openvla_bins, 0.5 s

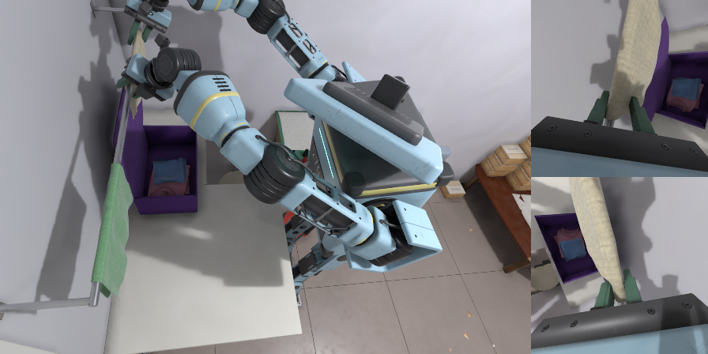R -373 -387 906, -58 61 54, -79 -26 -56, 17. L -346 -225 802, -78 7 62, 60 37 71, 36. Base. Camera 1139, 13 -55 -82

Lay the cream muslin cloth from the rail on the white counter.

128 128 128 128 128 128 33 130 127 126 128 128 128 83 128 128 128
